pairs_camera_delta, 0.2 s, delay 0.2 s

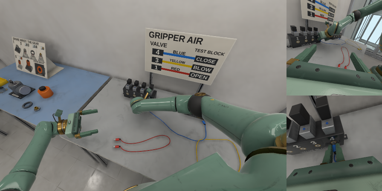R 31 41 788, 27 -5 96, 93 26 -25, 12. L -241 126 575, 96 -15 24, 28 70 -66, 110. Base. Camera 653, 0 -69 -72

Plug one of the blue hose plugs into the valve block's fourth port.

R: position x=+5 y=-9 z=+9 rotation rx=+0.3 ry=+0.1 rz=+0.0 grip=-11 | L: position x=+0 y=-1 z=+1 rotation rx=-0.1 ry=+0.0 rz=+0.0 | base forward=+0 left=+0 turn_left=+0.0
